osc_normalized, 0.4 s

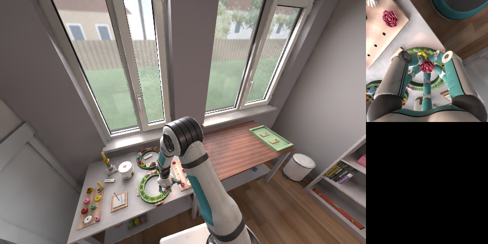R 475 159 106, 0 -1 -100, -2 100 -1, 26, tips 0 -21 146, 21 -7 146, 13 18 146, -12 17 146, -19 -6 145. Camera 27 165 964, 79 -22 -57, -26 -96 0

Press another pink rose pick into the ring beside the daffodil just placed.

[-0.027, 0.219, -0.151, 0.000, -0.004, 0.013, 0.85, 0.000, -0.037, 0.019, 0.037, -0.007, 0.037, 0.025, 0.031, 0.044, -0.029, 0.036, 0.043, -0.043, -0.013, 0.037]
